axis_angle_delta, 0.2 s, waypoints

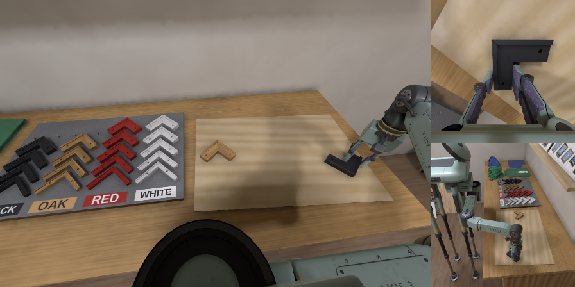R 505 -550 30, 0 0 -100, 77 64 0, 35. Base. Head -8 50. Camera 232 -11 526, 64 -9 -77, -14 -99 0

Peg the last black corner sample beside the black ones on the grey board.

position: 0.0 0.0 2.5; gripper: 2.7
base: 0.0 0.0 0.0
head: 0.9 -0.5
